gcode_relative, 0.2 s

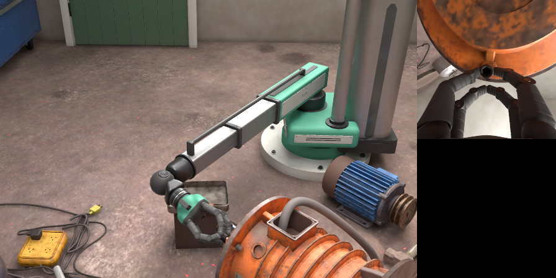R 384 917 298, -71 67 -19, -62 -49 61, 16, tips 19 -14 146, 18 18 146, -18 5 143, -18 -5 143. Camera 349 1907 1184, 6 -86 -51, -100 -6 -1

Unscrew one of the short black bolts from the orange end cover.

G91 G1 X-3.9 Y-3.7 Z2.2 A13.4 B-11.7 C1.6 S0.6
M100 (thumb) 0.3 -10.5 6.5
M100 (index) 0.0 15.1 10.6
M100 (middle) 0.0 11.8 8.4
M100 (ring) 0.0 -11.8 8.5
